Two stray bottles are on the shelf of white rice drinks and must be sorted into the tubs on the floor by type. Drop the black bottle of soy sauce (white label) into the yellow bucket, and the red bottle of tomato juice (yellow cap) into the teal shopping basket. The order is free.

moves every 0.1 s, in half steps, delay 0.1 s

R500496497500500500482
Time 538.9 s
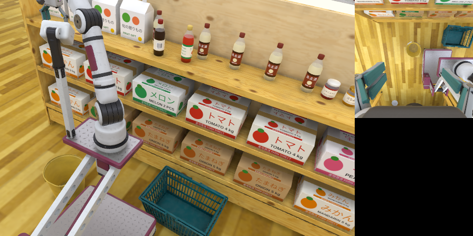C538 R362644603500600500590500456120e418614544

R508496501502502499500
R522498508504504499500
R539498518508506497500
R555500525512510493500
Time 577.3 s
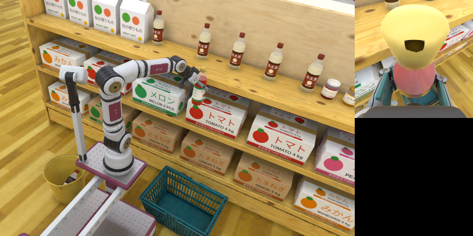C538 R556707575563568539553500415060e446658501

R520596467498510501500
R519598470498512501500
R518598474500512500500
R516600475500510500500
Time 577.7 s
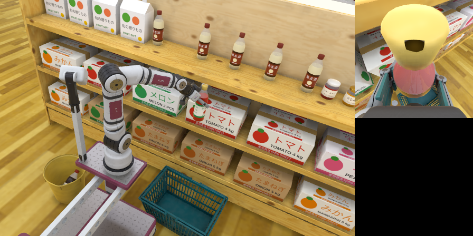C538 R560730569566568533545500411060e449657508

R514600476500510500500
R514598479500510500500
R511582484500508500500
R509566485500508500500
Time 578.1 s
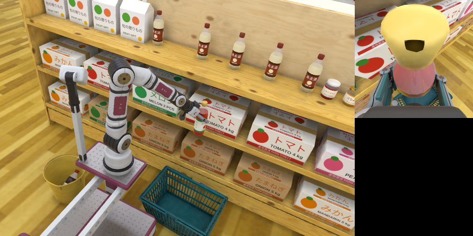C538 R563750565568567529539500408060e455657517

R507556487500508500500
R506564485499508498500e547512547
R506586482499508498500
R507600479500510500500
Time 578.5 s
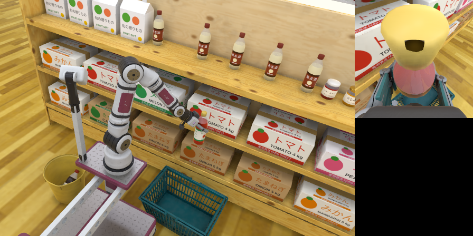C538 R565765562571566525533500406060e464658528

R504604482500510500500
R502602480500512500500
R500602480502512499500
R497602480502512499500
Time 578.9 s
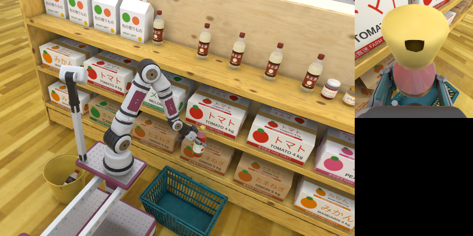C538 R567789558573566519525500403060e483667545

R496602478500512500500
R494602477500510500500
R493602475500512500500
R489600476500512500500
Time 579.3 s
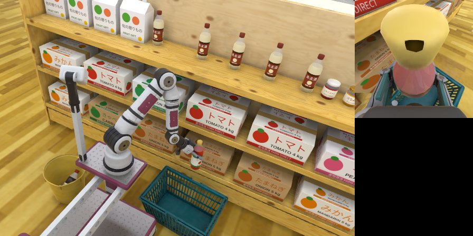C538 R566816552575565512515500401060e507692564

R488600474500512500500
R486600473500512500500
R484600469500512500500
R482592471498512501500
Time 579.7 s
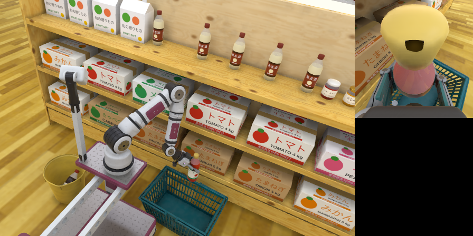C538 R563840546577564505506500400060e520718573

R483580475498510501500
R487560480500508500500
R488542484501506502500
R493522491
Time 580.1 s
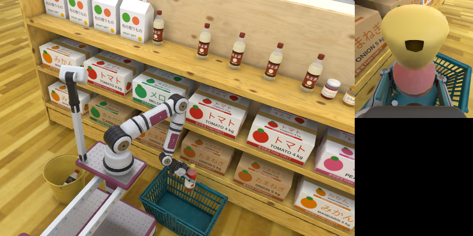C538 R561855542577564500500500400060e525735575

hold
hold
hold
hold
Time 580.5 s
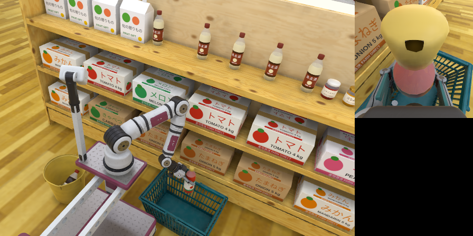C538 R560856541576565500500500400060e526737575

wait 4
R500506500
R500522500
R499544498
R499560496
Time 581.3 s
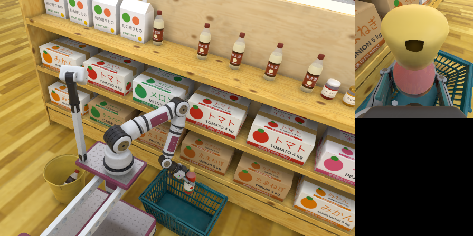C538 R561860541576565500500500400060e527743575

R498578494
R498590494
R498596494
R498596494
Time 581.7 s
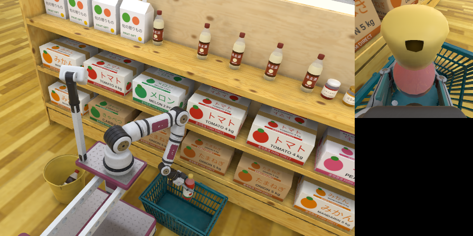C538 R561877541577564500500500400060e528758575

R498596494
R498598494500498500500
R498594497
R498590497
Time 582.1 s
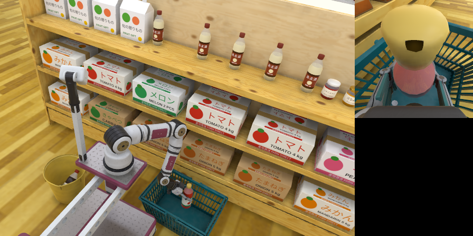C538 R561900539577564500500500400060e527780571

R499578498501500502500
R497560500
R497540500
R497528500
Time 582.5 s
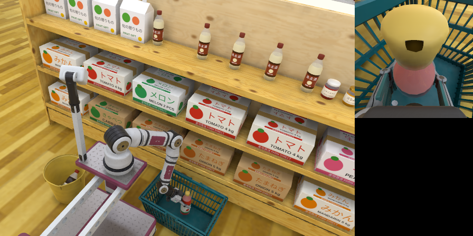C538 R561920539577564500500500400060e522798566

R500518500
R500514500
hold
R497498500
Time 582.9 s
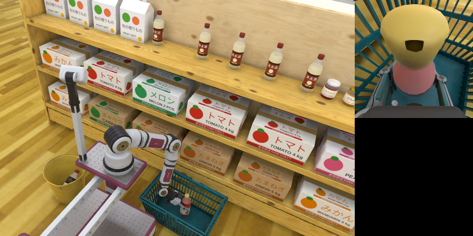C538 R562924539577564500500500400060e521801564

hold
hold
R497500500500500500540
R499500498500500500540
R500496500500500500536
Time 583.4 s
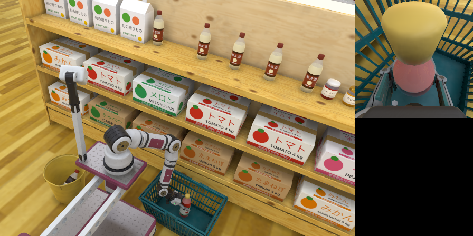C538 R561925539577564500500500400065e521802564

hold
hold
hold
R497490500
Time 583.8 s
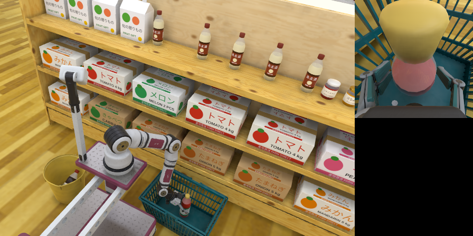C538 R561925539576564500500500400101e521802564

R494480499
R490462500
R487444500
R488426501
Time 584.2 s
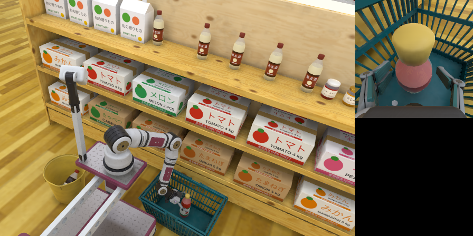C538 R559917539576564500500500400101e523796567

R489410499
R492400499
R494396499
R494394499
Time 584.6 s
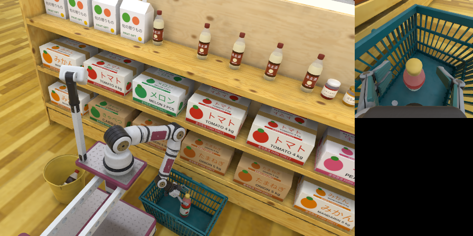C538 R557900539576565500500500400101e525783571

R494394499
R497394500
R500396500
R500404500
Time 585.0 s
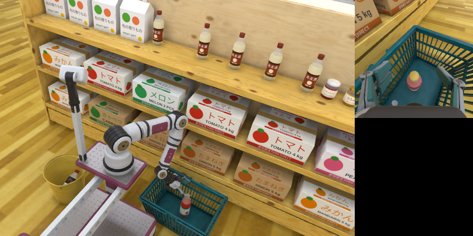C538 R556877539576565501501500400101e527763575

R500416497
R502434499
R500454500
R500470500
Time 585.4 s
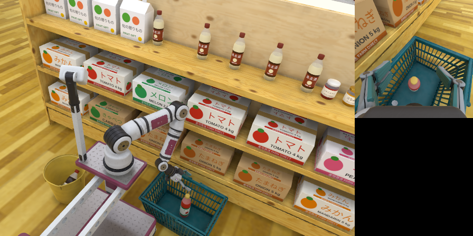C538 R556860539576565500501500400101e526743576

hold
hold
hold
hold
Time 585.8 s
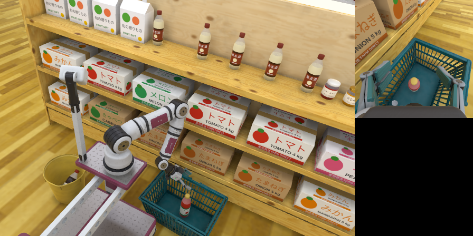C538 R556859539576564500501500400101e526742576

hold
hold
hold
hold
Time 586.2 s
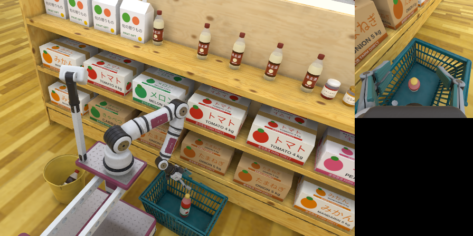C538 R556859539577564500500500400101e526742576

hold
hold
hold
hold
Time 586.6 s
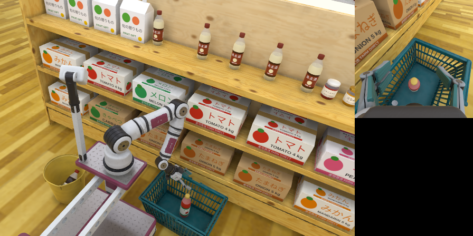C538 R556859539577564500500500400101e526742576

done
